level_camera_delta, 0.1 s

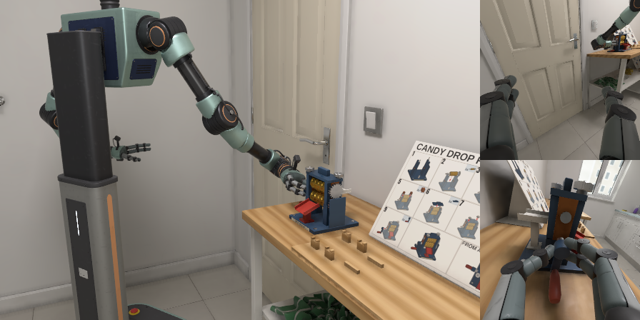R 216 414 1288, 32 13 -94, -91 -23 -34, 11, tips 0 -15 144, 12 14 145, -12 14 145. L -467 408 1888, 99 2 -10, -10 19 -98, 126, tips 0 75 145, 12 -74 147, -12 -74 147. Base. Camera 1339, 0 23 97, 100 2 0

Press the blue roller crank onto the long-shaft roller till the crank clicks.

R499500501500500500489t500499500i500501500m500501500 L500500501500500500500 B500500500
